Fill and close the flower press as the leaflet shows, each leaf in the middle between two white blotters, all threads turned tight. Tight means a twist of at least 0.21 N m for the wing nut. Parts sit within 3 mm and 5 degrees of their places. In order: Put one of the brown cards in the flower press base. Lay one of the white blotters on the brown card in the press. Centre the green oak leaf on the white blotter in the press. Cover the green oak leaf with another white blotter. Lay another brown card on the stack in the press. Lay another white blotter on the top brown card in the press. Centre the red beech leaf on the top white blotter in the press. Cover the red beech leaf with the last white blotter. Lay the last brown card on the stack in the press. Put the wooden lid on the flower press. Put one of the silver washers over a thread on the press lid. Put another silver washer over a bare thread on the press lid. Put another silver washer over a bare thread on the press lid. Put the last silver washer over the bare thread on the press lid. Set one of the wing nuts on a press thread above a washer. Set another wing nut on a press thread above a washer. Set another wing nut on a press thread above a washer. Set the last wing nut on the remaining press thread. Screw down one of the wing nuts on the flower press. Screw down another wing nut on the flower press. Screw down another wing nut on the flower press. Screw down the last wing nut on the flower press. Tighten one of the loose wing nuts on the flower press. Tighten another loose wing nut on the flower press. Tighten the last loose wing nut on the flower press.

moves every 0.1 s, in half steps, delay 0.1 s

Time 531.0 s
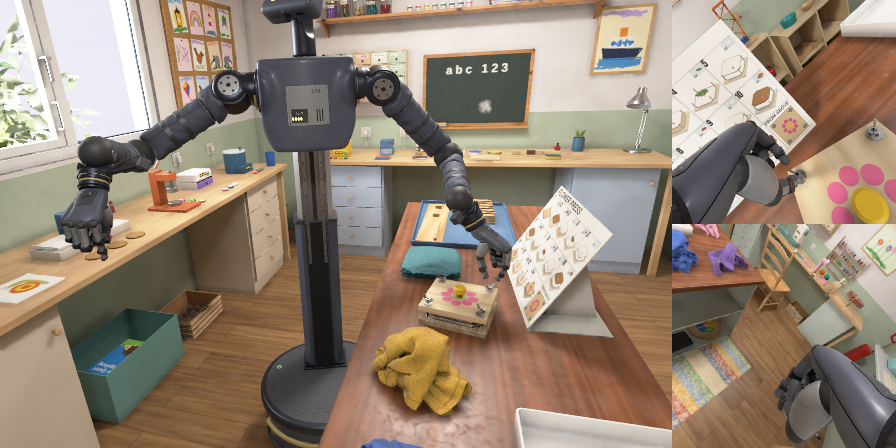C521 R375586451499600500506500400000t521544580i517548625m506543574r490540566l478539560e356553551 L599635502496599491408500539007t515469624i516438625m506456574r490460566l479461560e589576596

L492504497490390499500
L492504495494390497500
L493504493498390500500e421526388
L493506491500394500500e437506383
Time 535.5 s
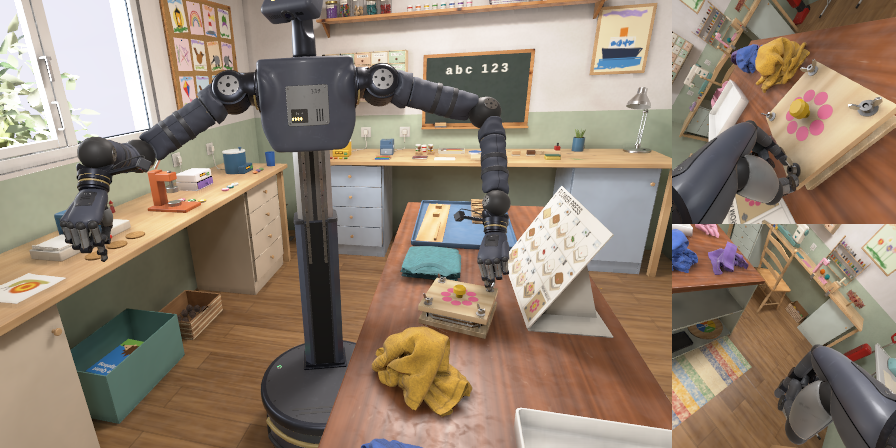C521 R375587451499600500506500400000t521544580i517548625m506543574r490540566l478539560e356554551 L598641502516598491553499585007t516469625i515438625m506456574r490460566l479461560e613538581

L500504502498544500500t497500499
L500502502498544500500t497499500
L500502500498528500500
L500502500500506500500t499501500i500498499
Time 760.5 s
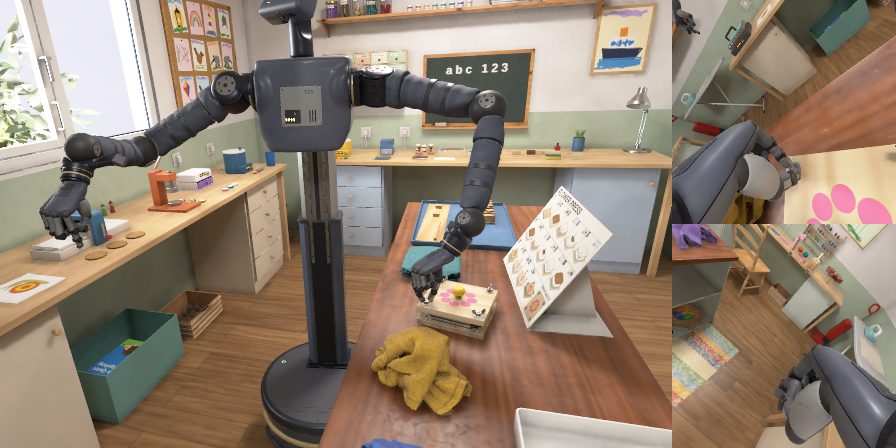C521 R351586470499600500489500401000t521544580i517548625m506543574r490540566l478539560e349554573 L553642488499598481600500495000t523463624i516442625m506456567r490458560l479460554e599531533

L496504498504538500500t492495498r500499499e484508480
L496504498504536500500i501505499m500500499
L498504500502524500500t489496499i501505499
Li501504499m500500501
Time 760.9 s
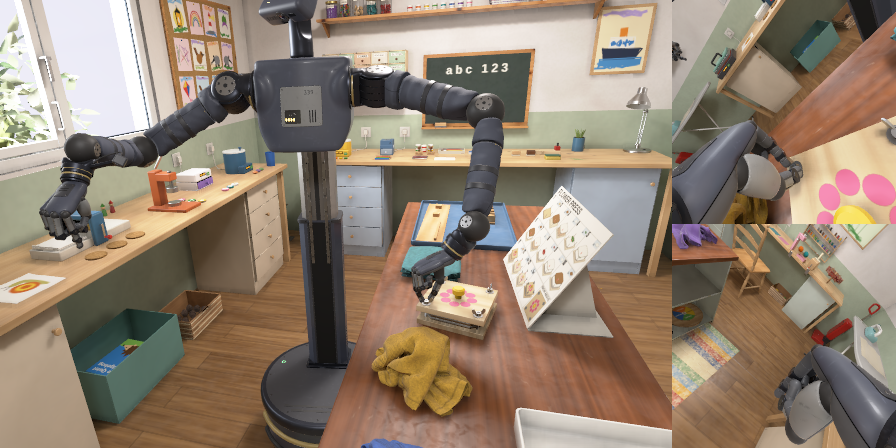C521 R351587470499600500489500401000t521544580i517548625m506543574r490540566l478539560e349554573 L552642488495599484596500473000t528462623i516442625m506456566r490458558l478459553e596532529

L498506504t487497500r500500501l500501501
Lt486498500
L498506504500502500500t486500500i501503499m500500502r500501502l501501502
L498506504500490500500i500502499m500501503r500501502
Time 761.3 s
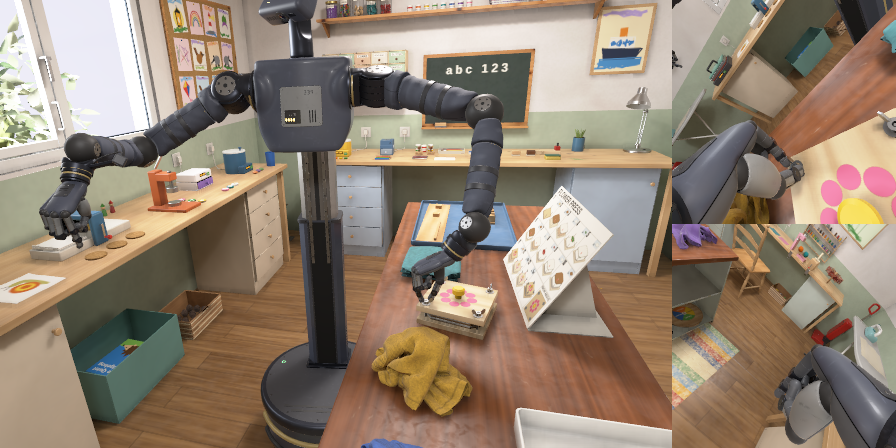C521 R351586470499600500489500401000t521544580i517548625m506543574r490540566l478539560e349554573 L552642487495599484595500470000t530462624i516441625m506456567r490458559l478459554e595532528

L497506506498476500500t485500500r500501503l501501502
L499506506496462500500t486499500i500503499m500500502
L499506506496452500500t491497500i501504499l500500501
L498504504498448500500t493499500i500502500m500500502r500500501l500500501
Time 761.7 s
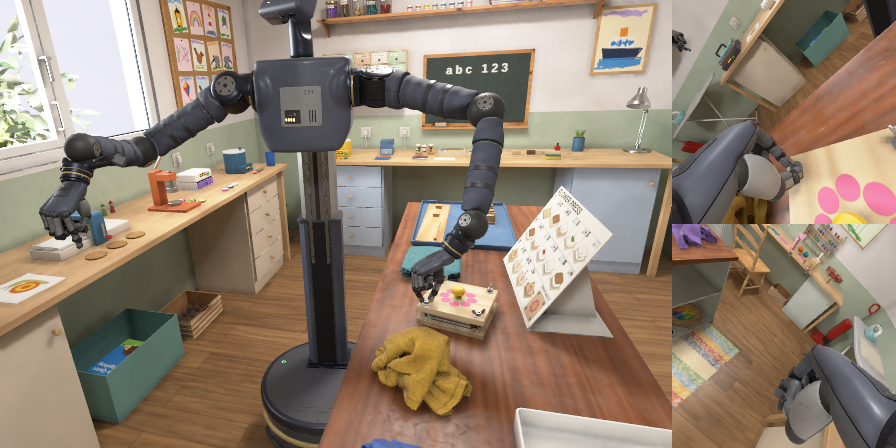C521 R351587470499600500489500401000t521544580i517548625m506543574r490540566l478539560e349554573 L552642488498598482599500487000t526464624i516442625m506457569r490459562l479461556e598532532

L498504502498446502500t492503500i499497500m500500502r500500502l500500502
L496504502500450502500t492506500i499494500m500500502
L498504500500454500500t492505500i499494500m500500502r500500502l500500502
L500504500498464500500t494505500m500500502r500500502l500500502
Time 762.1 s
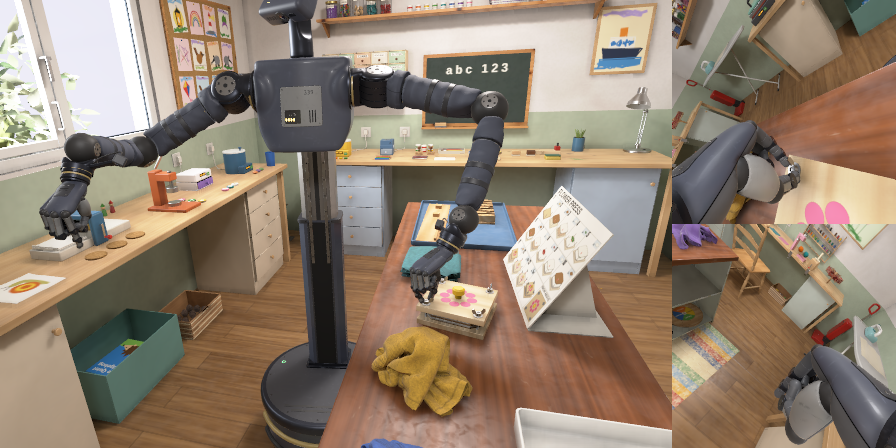C521 R351586470499600500489500401000t521544580i517548625m506543574r490540566l478539560e349554573 L552642488504598482597500525004t519467624i516439625m507456572r490459564l479461558e602531538

L502502500498476500500t495503500
L500502500500488500500
L498500500t499500500
L500484500
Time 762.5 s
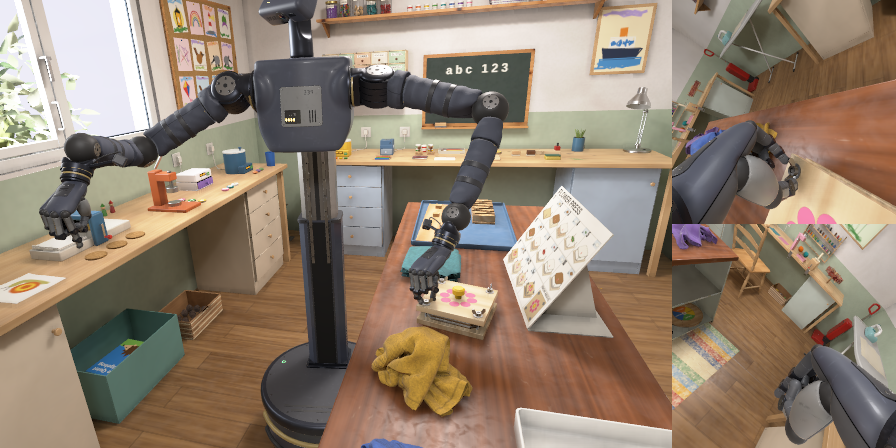C521 R351586470499600500489500401000t521544580i517548625m506543574r490540566l478539560e349554573 L552642488508598483590500544011t513472625i515436625m507456574r490459566l478461560e603532540

L502464500t501498499i500503500
L508448501500494500500t502494499i501503499
L520446506500482502500t503486497i502511497m500500498r500500498l501500498
L547456513502458504500t503478493i503519493m500500497r500500497l501500497
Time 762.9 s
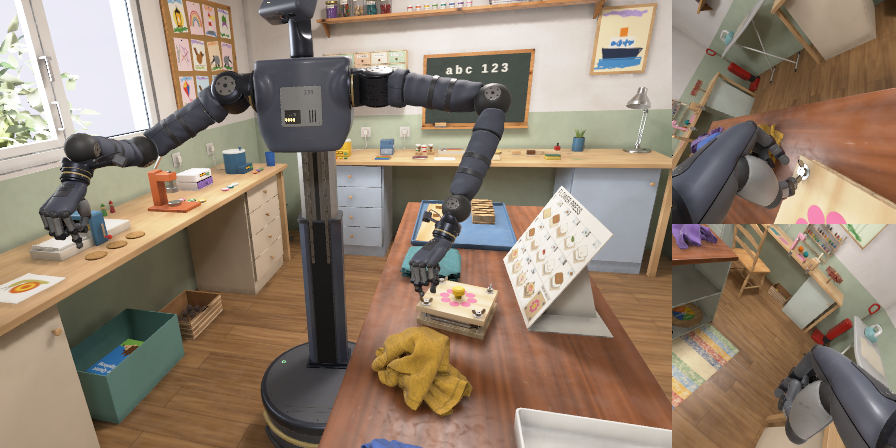C521 R351587470499600500489500401000t521544580i517548625m506543574r490540566l478539560e349554573 L553635488508598483589500545008t514470624i515438625m507456574r490459566l478461560e604525540

L574468519503434506500t500502501i499497501m500500501r500501501l500500501
L590478523503418506500t500499500i500501500m499500500r500500501l500500501
L594484525503414506500t499508503i499493503m500500502r500500502l500500502
L596498525503414506500t500499500i500501500l501500500
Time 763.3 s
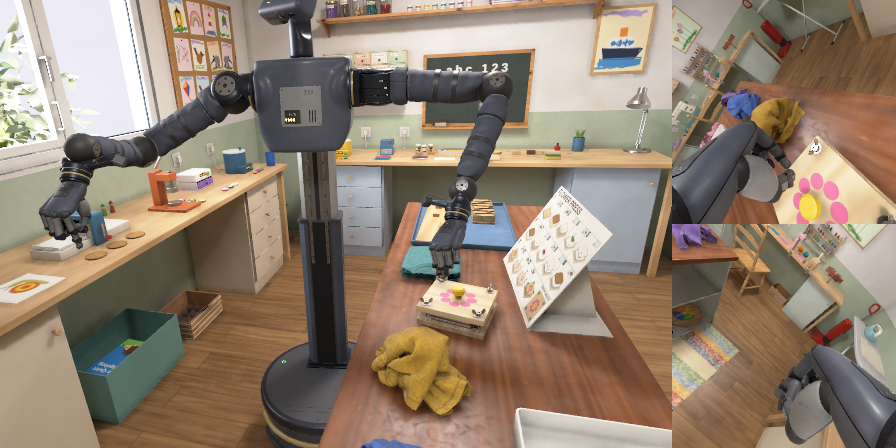C521 R351587470499600500489500401000t521544580i517548625m506543574r490540566l478539560e349554573 L567626492511599489562502579000t516462623i516444623m506456573r490460565l479461559e611519555

L594512521503416506500t499505502i499495502
L585522518504424504500
L577528516502432504500
L563530514502444502500
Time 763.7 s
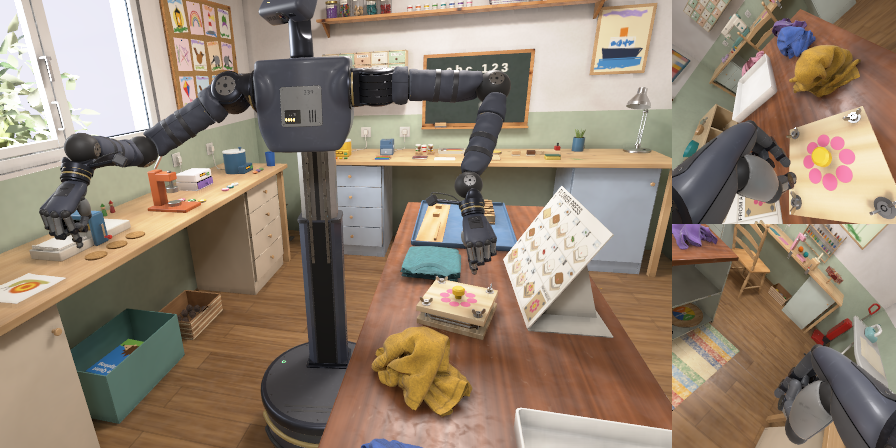C521 R350586470499600500489500401000t521544580i517548625m506543574r490540566l478539560e349554573 L586627497509600498505501600002t515465624i516440625m507456574r490460566l479461559e613519565

L547528511502458502500
L529530507502474502500e495508485
L514532503500488500500e494512481
L504522500500496498500e495508489
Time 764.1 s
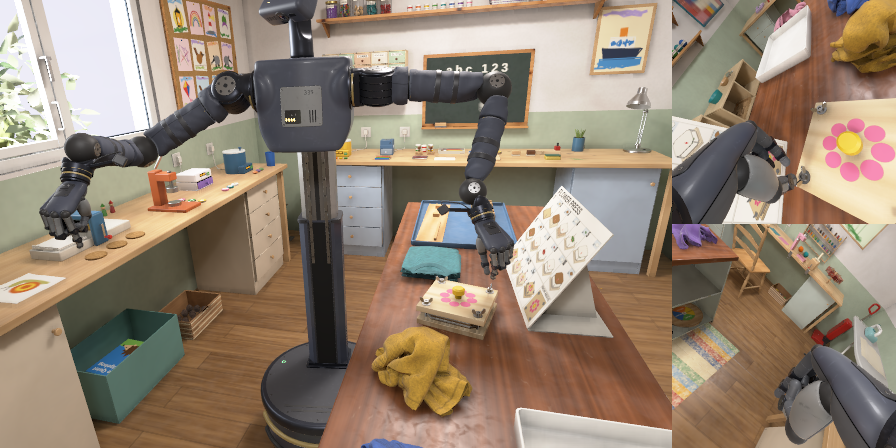C521 R351587470499600500489500401000t521544580i517548625m506543574r490540566l478539560e349554573 L597633500507600502473500596004t515466625i516440626m507456574r490460566l479461559e612520562

Le498502500
hold
hold
hold
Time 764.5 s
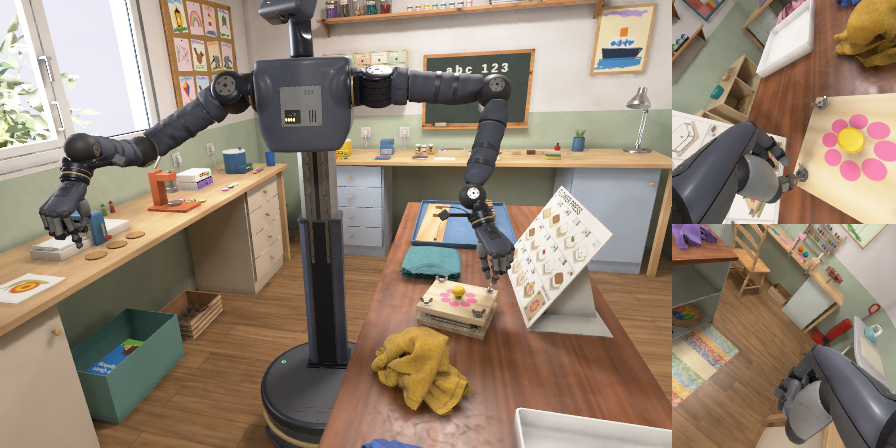C521 R351586470499600500489500401000t521544580i517548625m506543574r490540566l478539560e349554573 L597635500507600502471500596004t515466625i516440626m507456574r490460566l479461559e612521560

hold
L500504500
hold
hold
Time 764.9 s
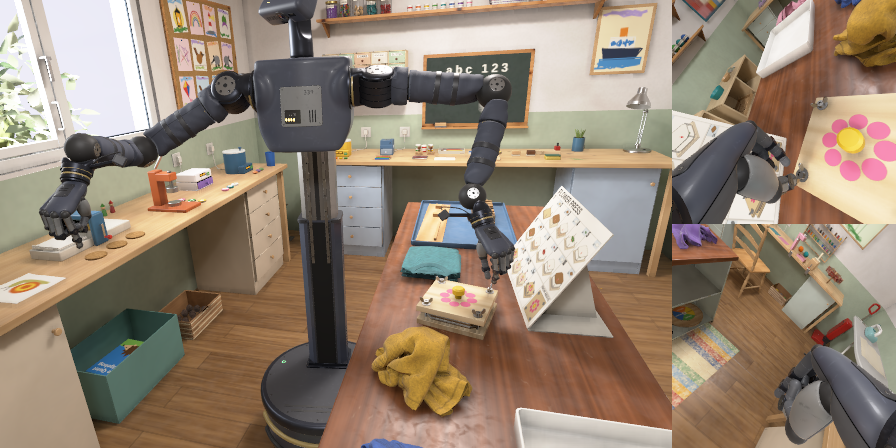C521 R351587470499600500489500401000t521544580i517548625m506543574r490540566l478539560e349554573 L597635500507600502471500596004t515466625i516440626m507456574r490460566l479461559e612521560

Re500498498 Le503502512
hold
hold
Le501500508
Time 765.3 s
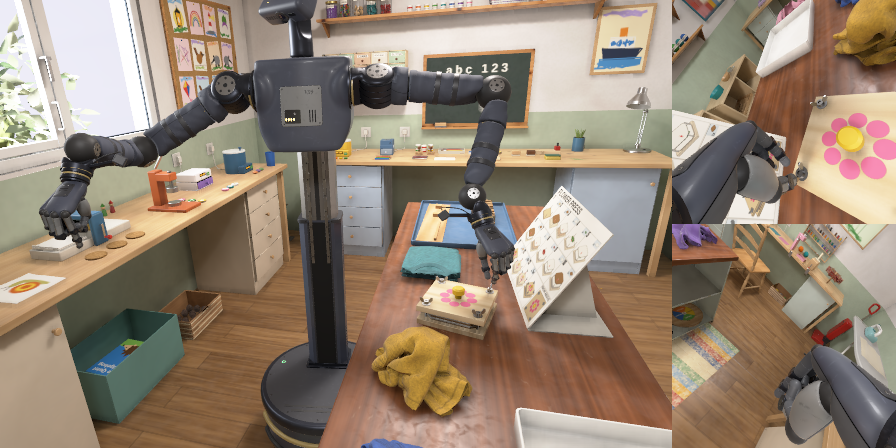C521 R351586470499600500489500401000t521544580i517548625m506543574r490540566l478539560e349554573 L597635500507600502471500596004t515466625i516440626m507456574r490460566l479461559e612522561

hold
Re500500500 Le503502512
hold
hold
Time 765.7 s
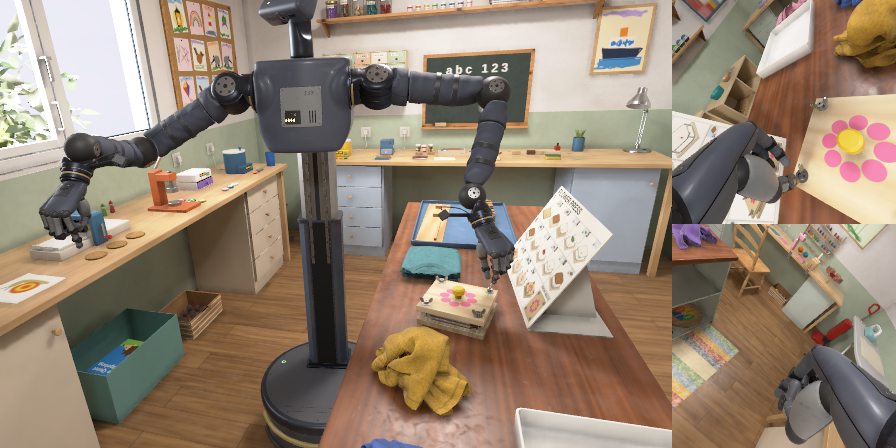C521 R350586470499600500489500401000t521544580i517548625m506543574r490540566l478539560e349554573 L597635500507600502471500596004t515466625i516440626m507456574r490460566l479461559e612523562

Le499500506
hold
Le499498506
Le501500512
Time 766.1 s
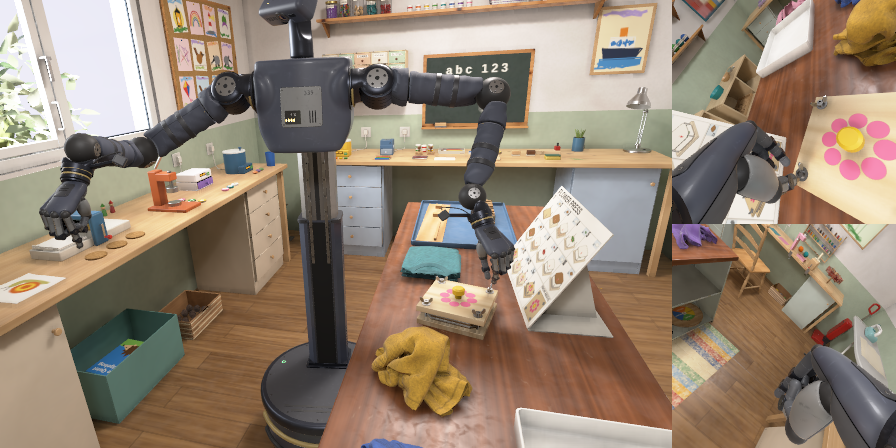C521 R351587470499600500489500401000t521544580i517548625m506543574r490540566l478539560e349555573 L597635500507600502471500596004t515466625i516440626m507456574r490460566l479461559e612523563

hold
Le501502510
hold
Le501504512
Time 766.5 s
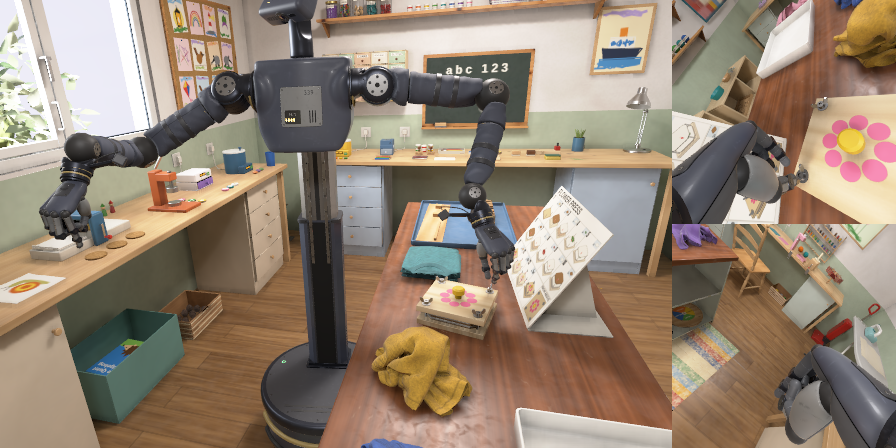C521 R350586470499600500489500401000t521544580i517548625m506543574r490540566l478539560e349554573 L597635500507600502471500596004t515466625i515440626m507456574r490460566l479461559e612524565

hold
Le501506512
hold
Le501506514
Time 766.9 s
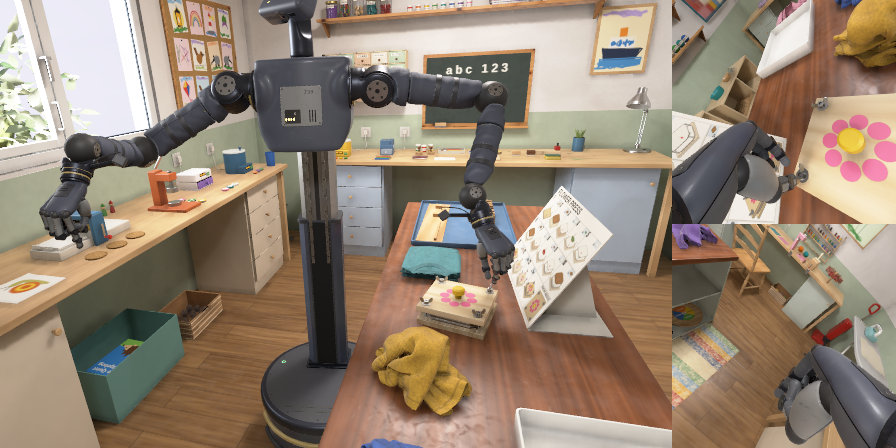C521 R351587470499600500489500401000t521544580i517548625m506543574r490540566l478539560e349554573 L597635500507600502471500596004t515466625i515440626m507456574r490460566l479461559e612526567

Le500512520
Le500514524
Le500514524
Le497520528
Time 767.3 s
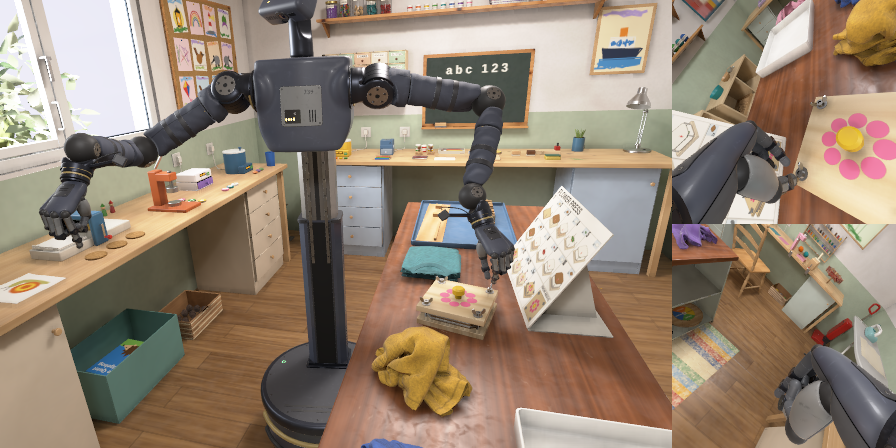C521 R351586470499600500489500401000t521544580i517548625m506543574r490540566l478539560e349554573 L597635500507600502471500596004t515466625i515440626m507456574r490460566l479461559e612529572

Le497520530
hold
hold
hold
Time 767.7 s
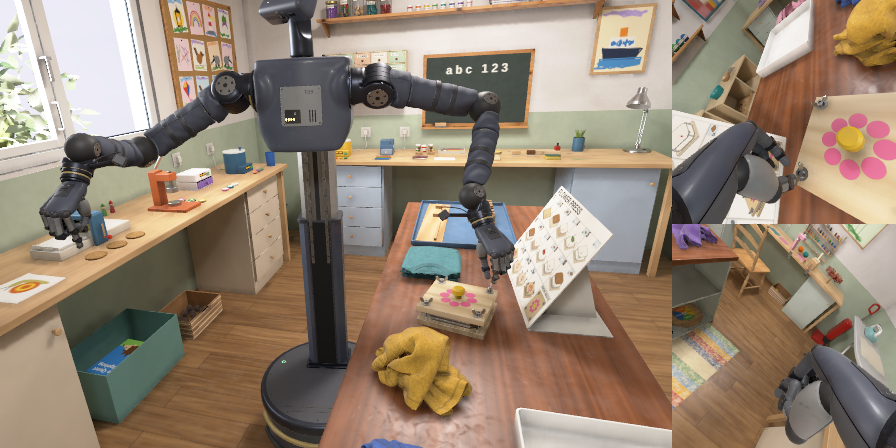C521 R351586470499600500489500401000t521544580i517548625m506543574r490540566l478539560e349554573 L597635500507600502471500596004t515466625i515440626m507456574r490460566l479461559e612534577

hold
L498508498500506500500
L498514498500512498500
L500522500500512498500
L500530500
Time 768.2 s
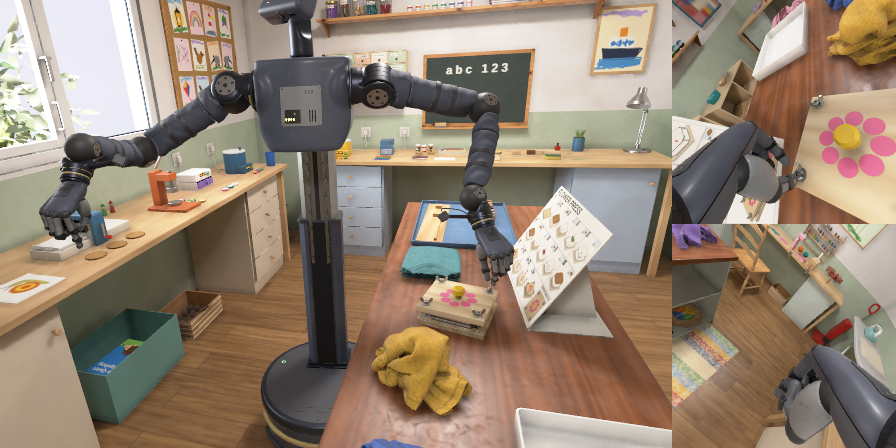C521 R351587470499600500489500401000t521544580i517548625m506543574r490540566l478539560e349554573 L597637500508600502476500597004t515466625i515440626m507456574r490460566l479461559e611534577

L500530500
L500524498
L500514500
L500506500500502500500t500498500i500502500
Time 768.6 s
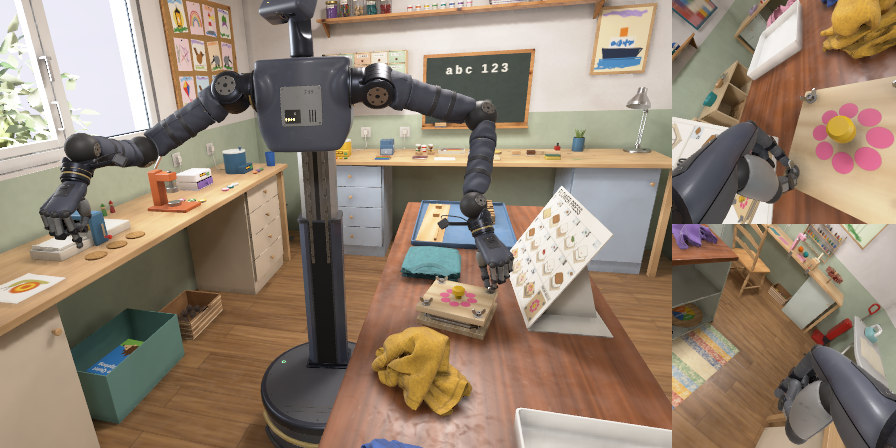C521 R351586470499600500489500401000t521544580i517548625m506543574r490540566l478539560e349554573 L597642500508600502478500597004t515467625i515440626m507456574r490460566l479461559e610540578

L500504500500518498500t500497499
L500504500500532496500
L500504500501540494500
L500504500501542494500t500497499
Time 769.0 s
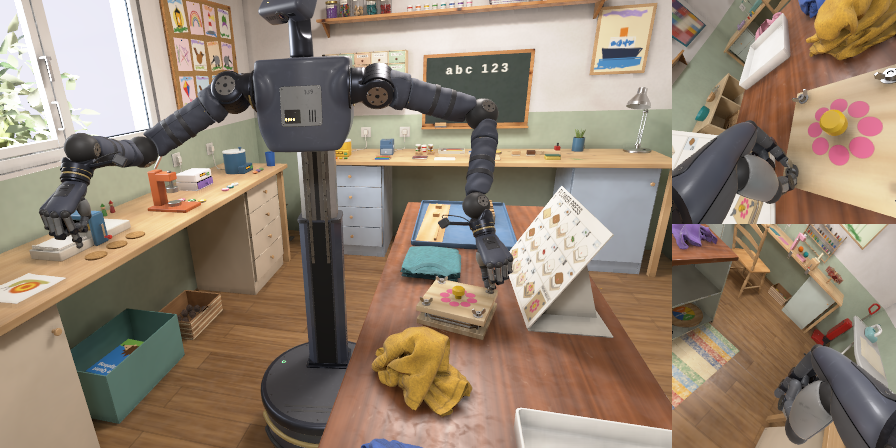C521 R350586470499600500489500401000t521544580i517548625m506543574r490540566l478539560e349554573 L597642500511599501493500600003t515466625i515440626m507456574r490460566l479461559e610539578

L500504500501540494500
L500502500501540494500t499496499i501503499
L500504500498542496500
L498504500498540498500t496496499i501505499
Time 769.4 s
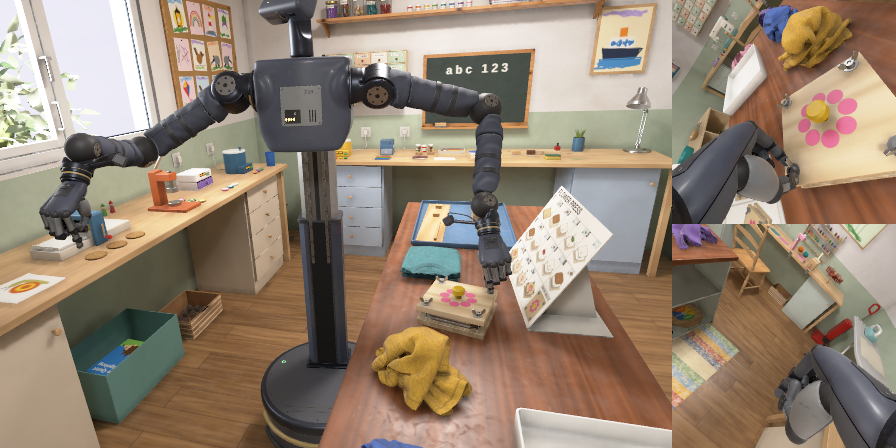C521 R351586470499600500489500401000t521544580i517548625m506543574r490540566l478539560e349554573 L597642500515599497523499597004t519466625i515439626m507456574r490460566l479461559e611535574

L498502500500524498500t494495499
L498504500500510500500t492495499i501507498
Lt491495499
Lt490494498i501508497
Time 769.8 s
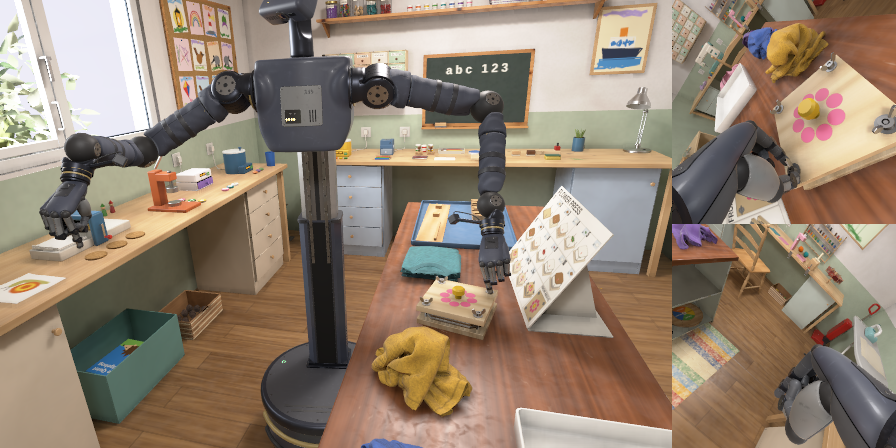C521 R351586470499600500489500401000t521544580i517548625m506543574r490540566l478539560e349554573 L597642500515599494538500593004t520466625i515438626m507456574r490460566l479461559e612533573

L498504500500504500500t489494498i501509498
L500504498500520498500i502510497
L502502498498536498500t489494497i502512497
L500504498498546498500t487493497i502513496
